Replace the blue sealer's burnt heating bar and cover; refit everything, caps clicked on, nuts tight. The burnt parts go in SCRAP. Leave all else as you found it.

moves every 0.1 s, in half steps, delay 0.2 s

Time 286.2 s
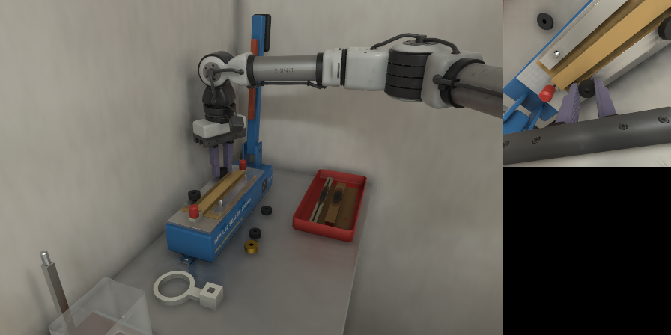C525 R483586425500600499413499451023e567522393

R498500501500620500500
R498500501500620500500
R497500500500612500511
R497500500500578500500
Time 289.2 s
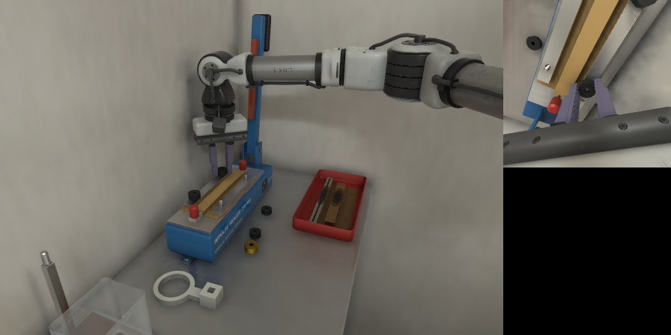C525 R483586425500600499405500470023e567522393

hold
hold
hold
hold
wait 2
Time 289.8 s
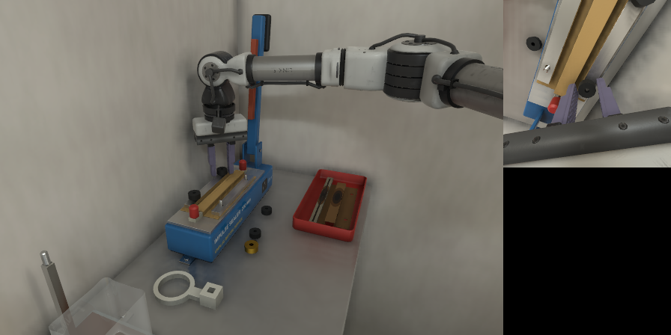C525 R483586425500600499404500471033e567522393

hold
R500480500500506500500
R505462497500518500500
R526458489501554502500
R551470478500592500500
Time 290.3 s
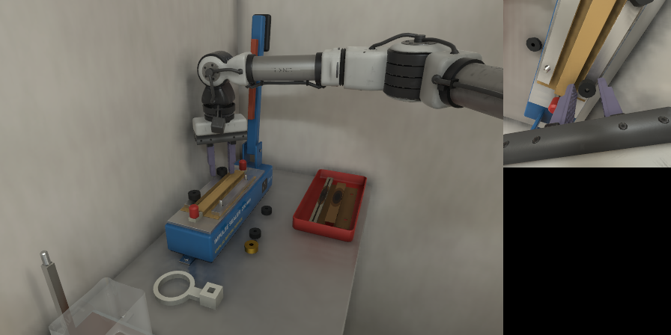C525 R483584425500600499403500474033e567520393

R569486473500614500500
R572498470500618500500
R573510468500618500500
R569520470498618501500e572506505
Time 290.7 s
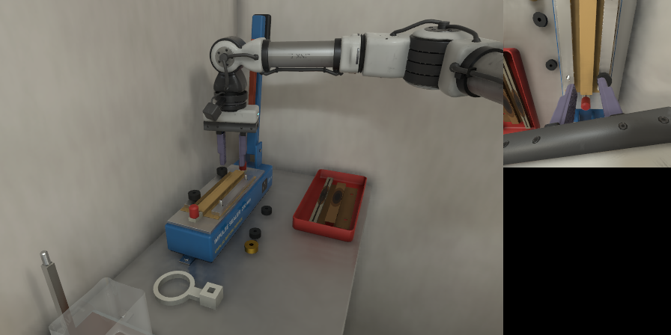C525 R493579421500600500406500535033e582516395

R560536474497618500500
R546554482497618500500
R526570489500618500500
R512574496500612500500
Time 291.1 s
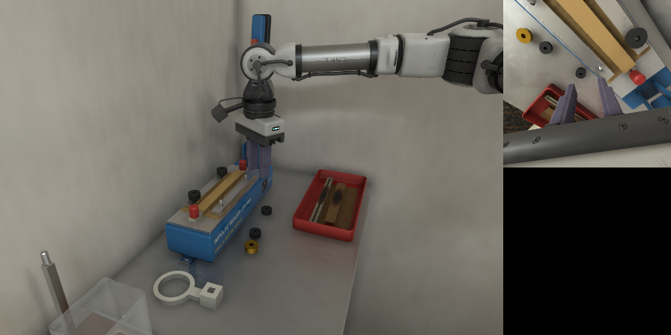C525 R506584415500600499462501592033e595518395

R503566498500590500500
R500550500500562500500
R500528500500532500500
R500510500500512500500
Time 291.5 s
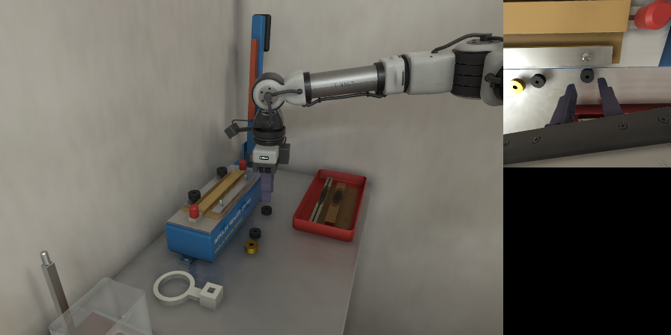C525 R509597414500600499530501595033e595523395

hold
hold
hold
R500514500
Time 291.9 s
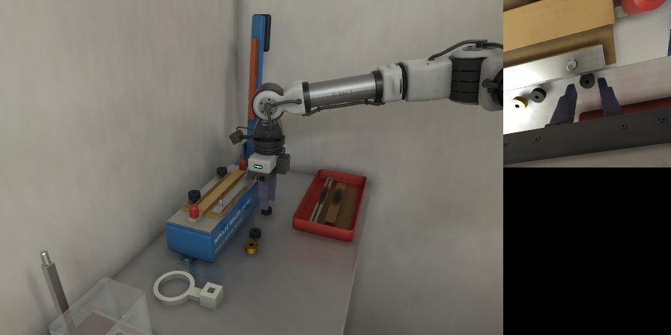C525 R509600414500600499539501592033e595524395

R500528500
R500534500
R502528499
R502516499
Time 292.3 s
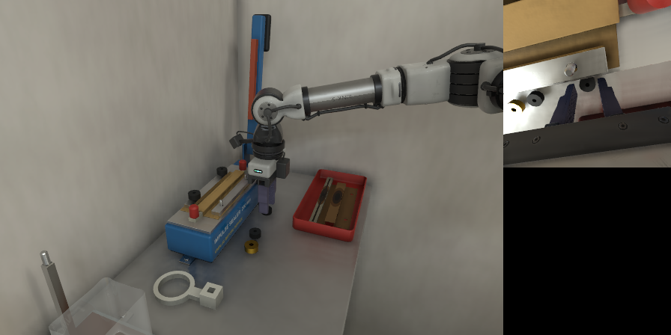C525 R509604414500600499539501592033e595526395

hold
hold
R500500500500500500480
hold
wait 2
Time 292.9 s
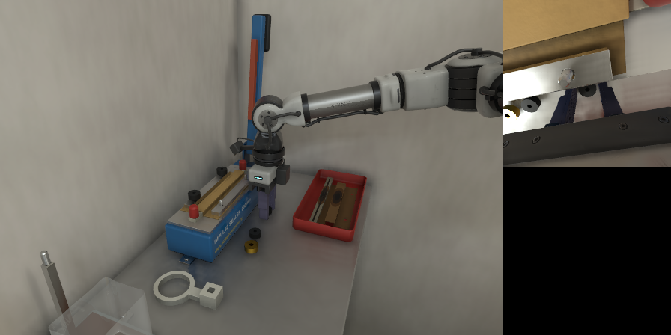C525 R509606413500600499539501592032e595527395

hold
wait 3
R500488500
R500474500500490500500
R500460500500452500500
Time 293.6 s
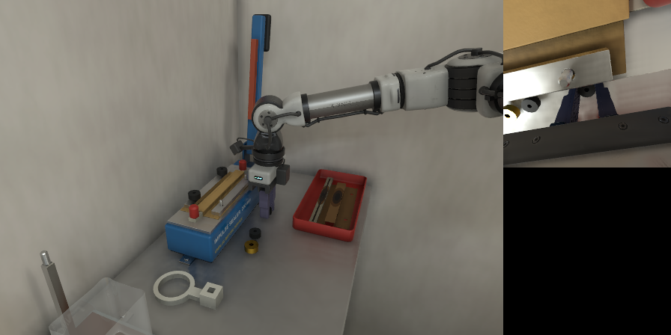C525 R509606413500600499539501592024e595527395

R500454500500412500500
R500452500500390500500
R500450500500384500500
R500452500499384498500
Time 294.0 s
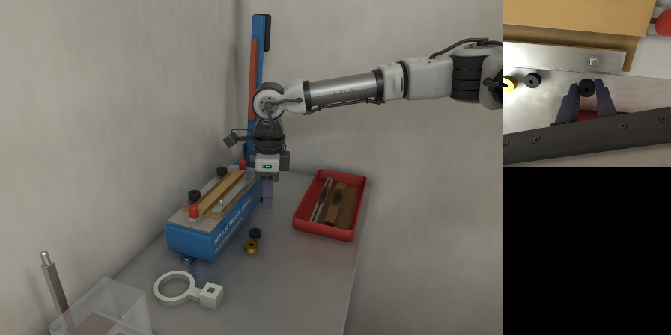C525 R509597414500600499490501599024e596522395

R500452500499384498500
R496452501500384500500e502488499
R496452501500382500500
R489452505500382500500
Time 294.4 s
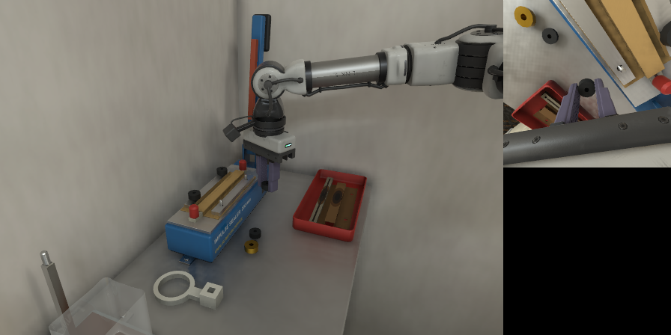C525 R509587414500600499421501561024e596518395

R481456508499384498500
R471468514499384498500
R463482517500382500500
R458494520500382500500
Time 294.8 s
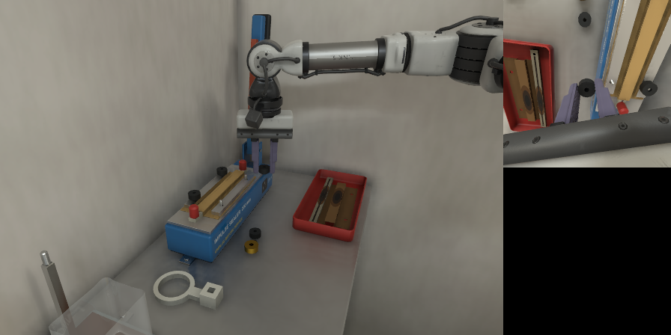C525 R505578415500600499401500485024e593515395

R460506519500386500500
R468518513500404500500
R480526510500426500500
R491520504501458502500
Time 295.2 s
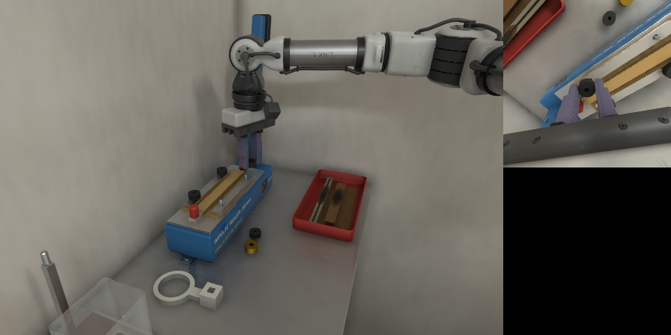C525 R498579419500600499439499420024e584518395

R497510502501482502500
hold
hold
R502502499
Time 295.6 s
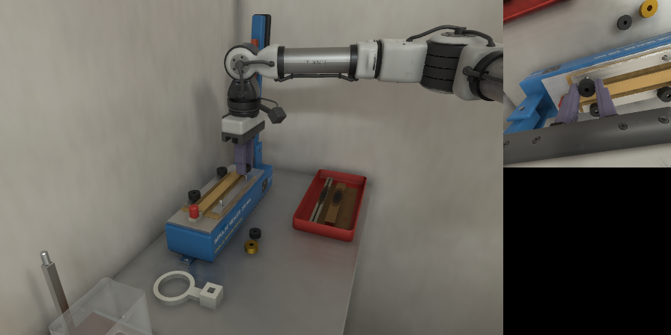C525 R496582419500600499456499410024e583519395

R500506497
R500512497
R500516500
R500512500
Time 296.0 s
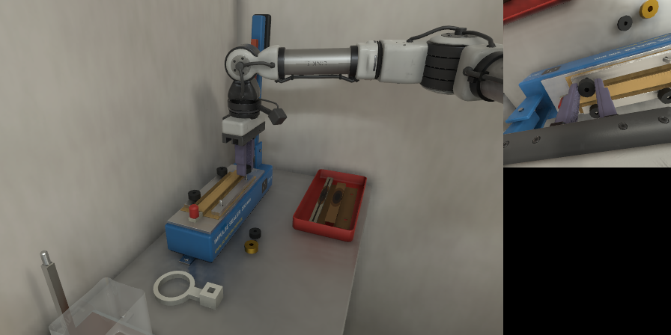C525 R497583419500600499456499410024e583520395

hold
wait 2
R500504500
R500510500500508500500
R500508500500548500500
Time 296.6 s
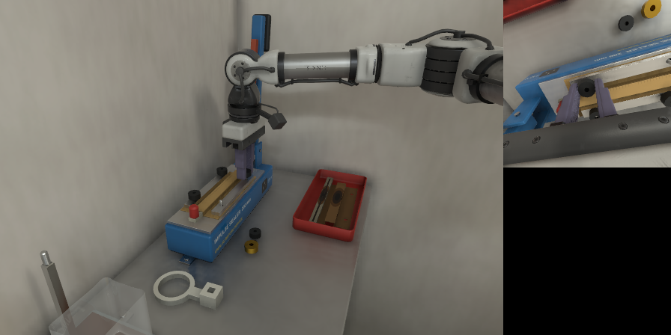C525 R497585419500600499456499410024e583521395

R500504500500592500500
R502502499500618500500
R502502499500622500500
R500502497500622500500
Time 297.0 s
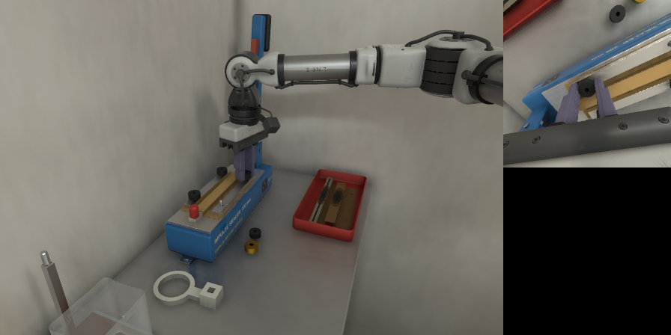C525 R497586419500600499423499436024e583520395

R499502498500624500500
R499502498500624500500
R498502497500624500500e500506500
R498502497500622500500
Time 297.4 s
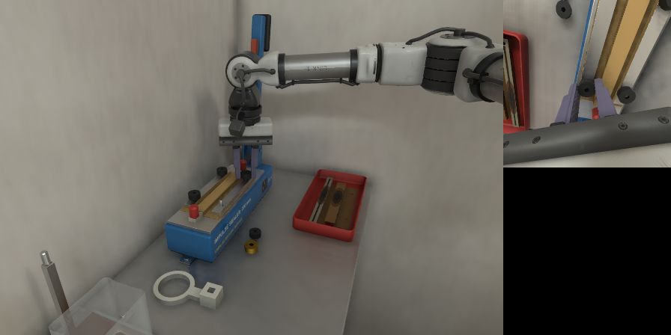C525 R497586419500600499401500516024e583519395

R496502498500622500500
R496502498500622500500
R494502499500624500500
R494502499500624503500
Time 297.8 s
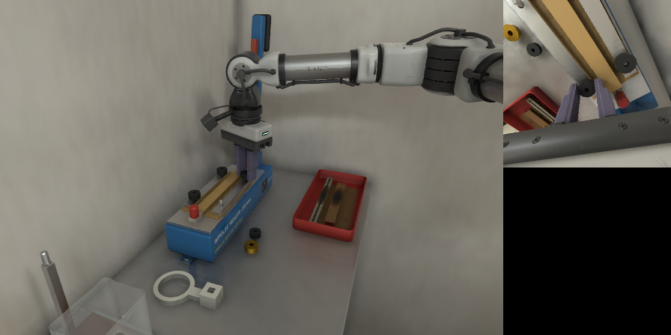C525 R497586419500600499447501585024e583519395

R494502499501624502500
R496502501501624502500
R494502502501624502500
R494502502501622502500
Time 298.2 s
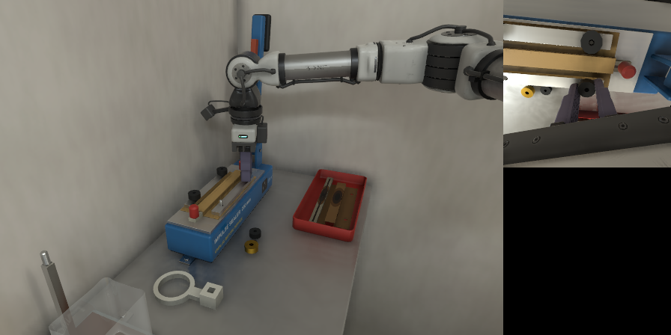C525 R497586419501600499529501596024e583518395

R494502502501616502510
R495502503501582502500
R495502503501534502500
R495500503501464502500
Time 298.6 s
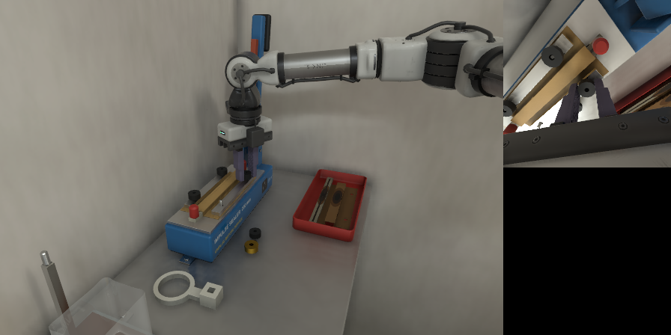C525 R497586419501600498590500544024e583517395

R495498503501408502500
R501498502501378502500
R503498500500372500500
R501500502500372500500
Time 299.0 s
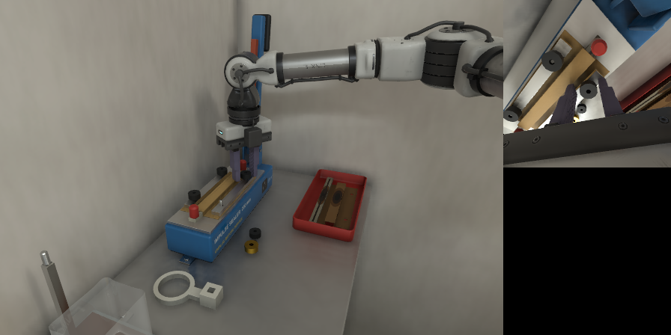C525 R496586419500600499571501570034e583517395

R497500500500372500500
R500500500500372500500
R500500500500372500500
R500500500500372500500
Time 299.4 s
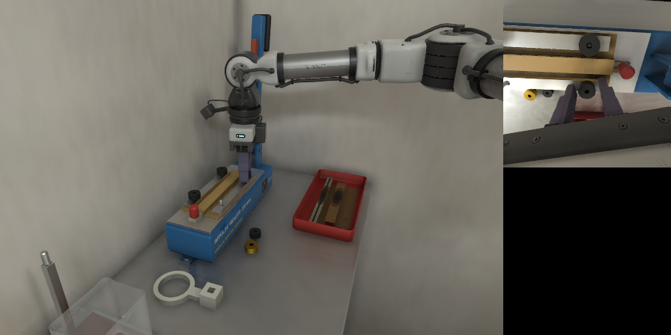C525 R497586419500600499490501600034e583518395

R500500500500372500500
R500500500500372500500
R500500500500372500500
R500500500500372500500
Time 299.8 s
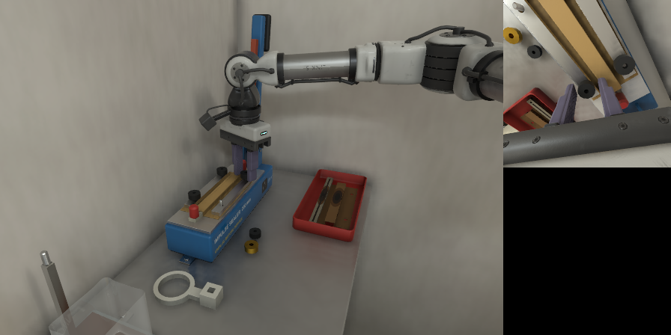C525 R497585419500600499417501555034e583519395

R500500500500380500480
R500500500500416500500
R500500500500464500500
R500500500500534500500
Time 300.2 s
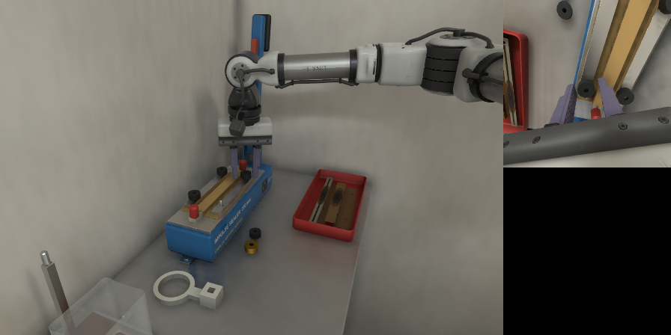C525 R497585419500600499403500474034e583520395

R500500500500592500500
R499500498500622500500e496504501
R497500500500628500500
R497500500500628500500
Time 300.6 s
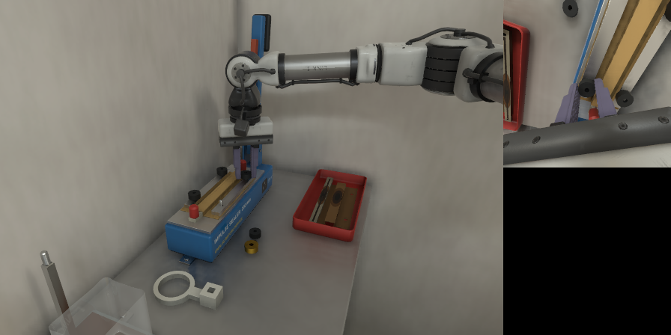C525 R497585419500600499400500506024e583520395

R497500500500628500500
R497500500500628500500
R497500500501628502500
R497500500501628502500
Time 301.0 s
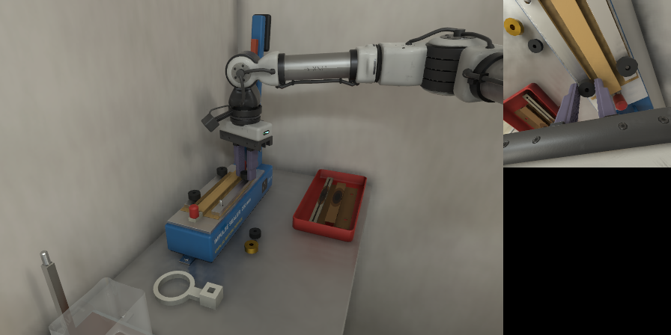C525 R497586419500600499441501581024e583519395

R496500501501628502500
R496500501501628502500
R496500501501630502500
R496500501501630502500
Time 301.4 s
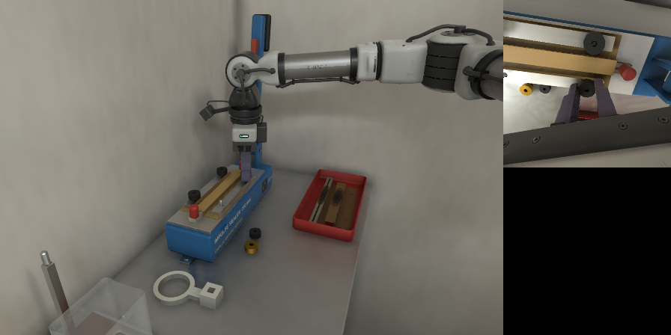C525 R497586419500600499526501597024e583518395

R496500501501622502510
R497500502503584500500
R497500502502542499500
R498502501500514500500
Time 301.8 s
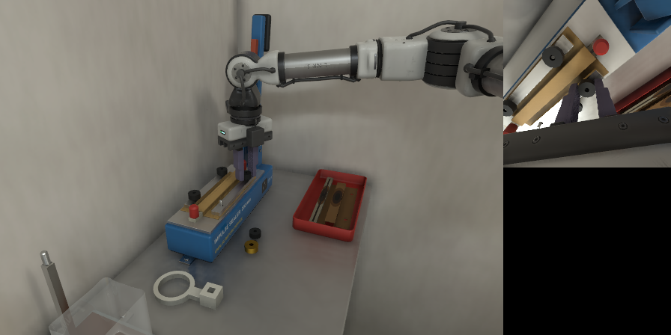C525 R497586419500600498590501544024e583517395

hold
hold
hold
hold
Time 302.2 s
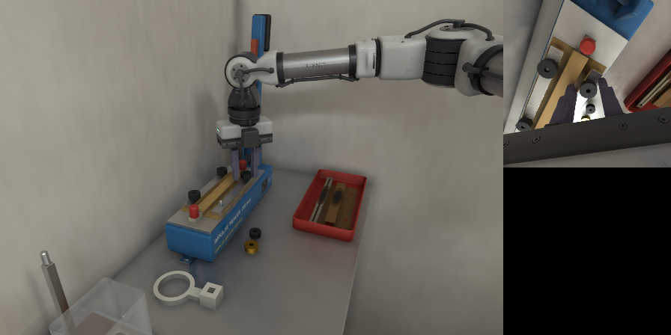C525 R497586419500600499594501534034e583516395

hold
R500500500502452499500
R500500500502402499500
R500500500500374500500
R501500502500372500500
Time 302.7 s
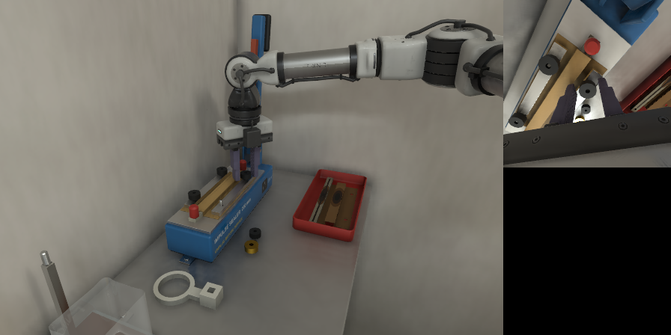C525 R497586419500600500579500562034e583517395

R501500502500372500500
R500498500500372500500
R500498500499372498500
R500500500499372498500
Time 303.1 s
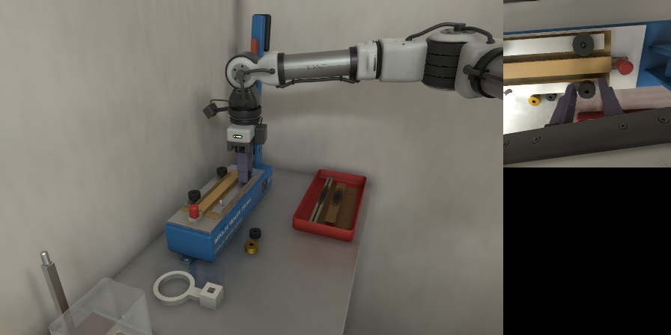C525 R497586419500600499502501600034e583518395

R499502498500372500500
R500500500500372500500
R500500500500372500500
R498500501500372500500
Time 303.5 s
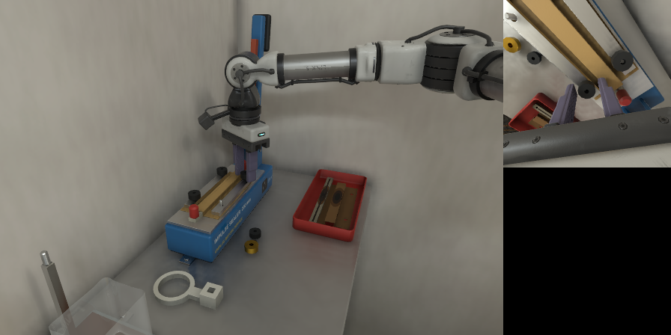C525 R497586419500600499424501564034e583519395

R500500500500372500500
R500500500500378500480
R500500500500414500500
R500500500500464500500
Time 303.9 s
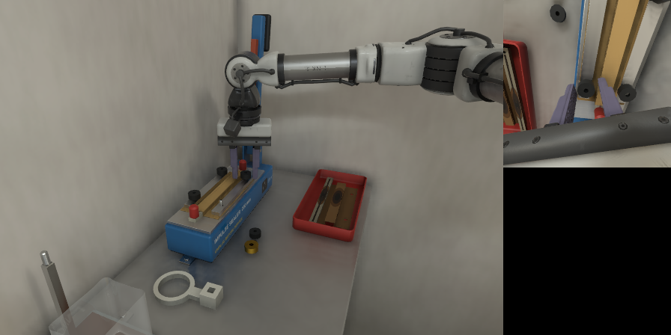C525 R497586419500600499402500483034e583520395

R500500500500536500500
R500500500500592500500e500502500
R499500498500622500500
R499500498500628500500
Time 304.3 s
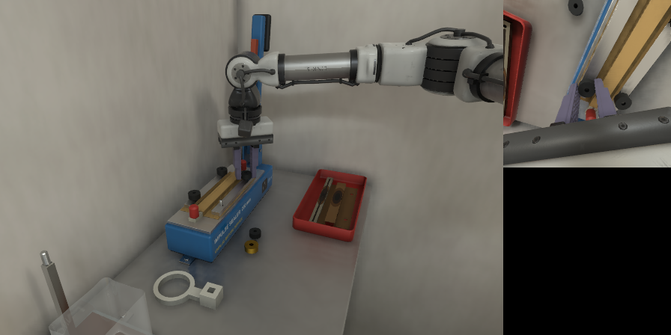C525 R497586419500600499400500495023e583520395

R497500500500628500500
R497500500500628500500
R497500500501628502500
R497500500501628502500
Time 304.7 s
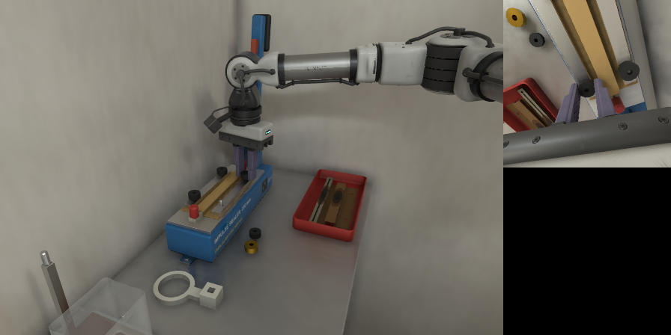C525 R497586419501600499433501574022e583519395

R497500500501628502500
R496500501501628502500
R496500501501628502500e500502500
R496500501501628502500
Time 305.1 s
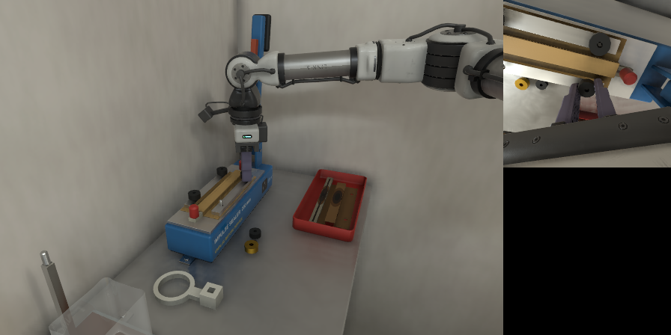C525 R497586419501600499515501599022e583518395

R496500501501628502500
R496500501501622502512
R497500502501586502500
R497500502503536500500
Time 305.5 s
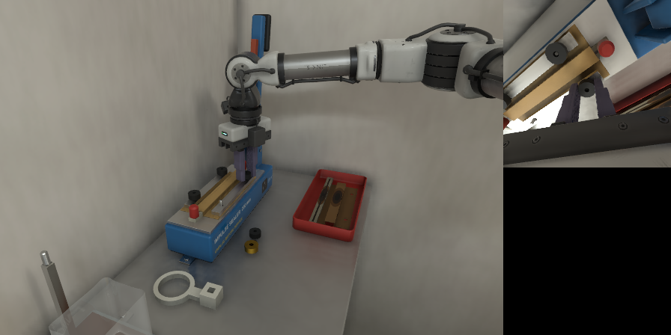C525 R497586419500600498586501552022e583518395

R497500502503464500500
R500500500500408500500
R501500502500378500500
R501500502500372500500
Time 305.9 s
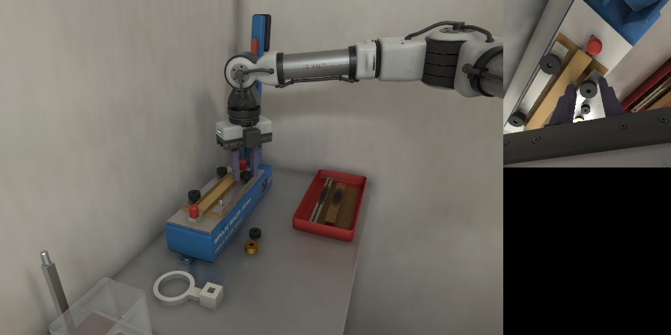C525 R496586419500600499579500562034e583518395

R500500500500372500500
R500500500500372500500
R500500500500372500500
R500500500500372500500
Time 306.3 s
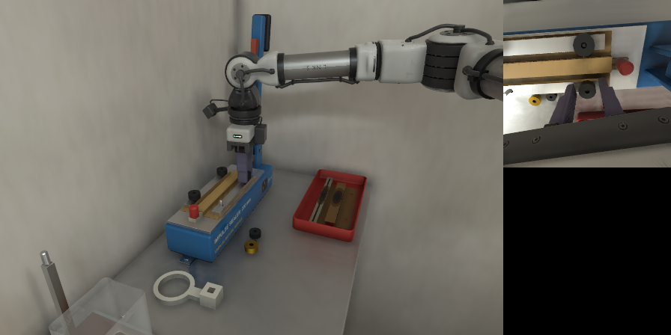C525 R497586419500600499502501600034e583519395

R500500500500372500500
R500500500500372500500
R500500500500372500500
R500500500500372500500
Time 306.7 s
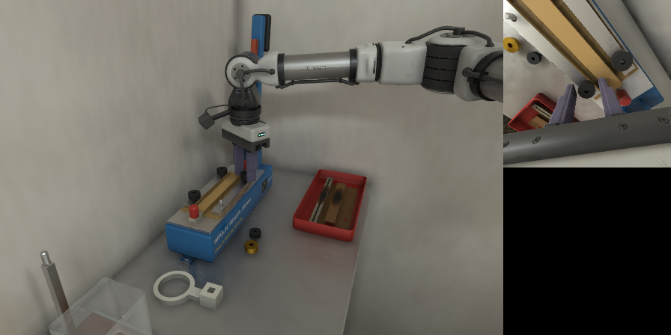C525 R497586419500600499423501564034e583519395

R500500500500372500500
R500500500500378500480
R500500500500414500500
R500500500500464500500
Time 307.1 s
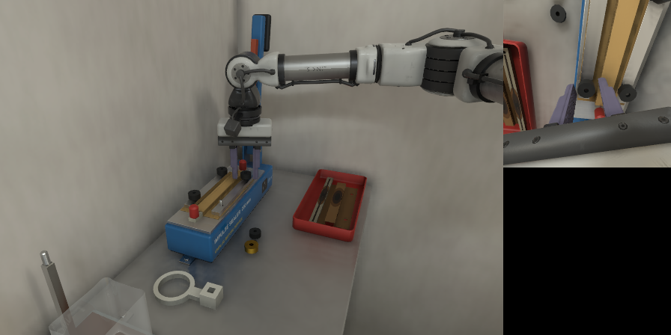C525 R497586419500600499402500482034e583520395

R500500500500536500500
R497500500500592500500
R497500500500622500500e496502501
R497500500500628500500
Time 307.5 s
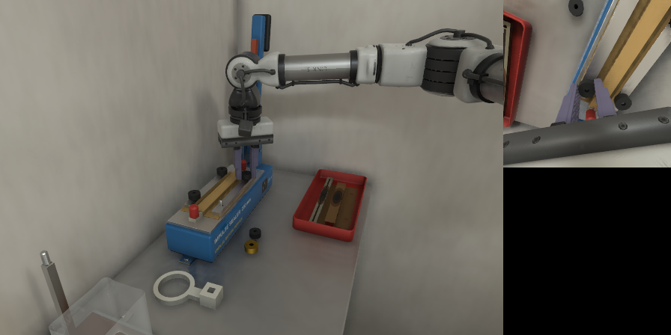C525 R497586419500600499400500494023e583520395

R497500500500630500500
R497500500500630500500
R497500500500630500500
R497500500500630500500
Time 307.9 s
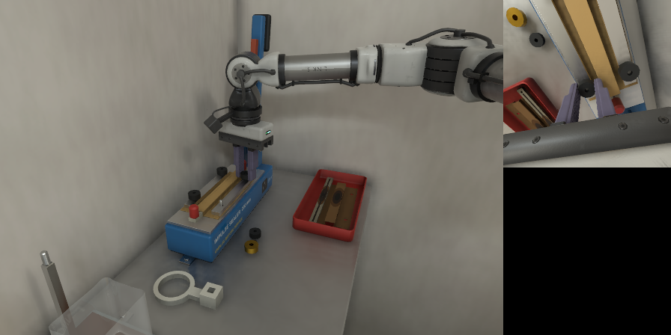C525 R497586419500600499432501574023e583520395

R497500500500630500500
R497500500500628500500
R496500501501628502500
R496500501501630502500
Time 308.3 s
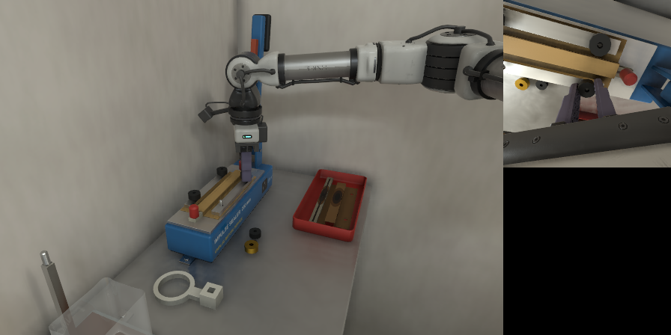C525 R497586419500600499515501599023e583518395

R496500501501630502500
R496500501501622502512
R497500502500586500500
R497500502500546500500
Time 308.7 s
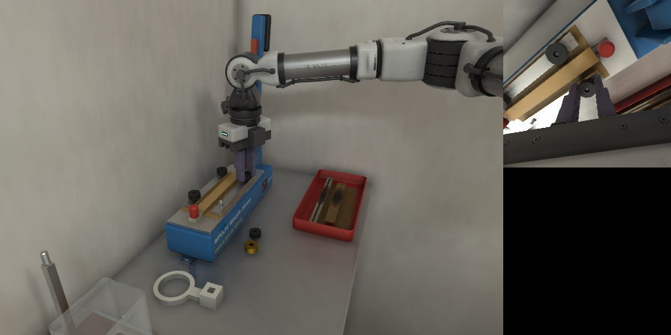C525 R497586419500600499585500552023e583517395

hold
hold
hold
hold
